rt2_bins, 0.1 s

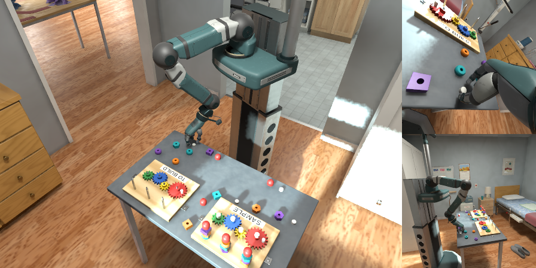R 305 -16 24, 0 0 -100, 99 -13 0, 17, tips 16 25 125, 16 69 125, 7 44 74. Base. Camera 852 863 1020, -42 -61 -67, -82 57 -2

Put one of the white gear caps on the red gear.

0 128 128 126 128 128 128 226 128 130 128 128 127 128 128 128 128 128 128 128
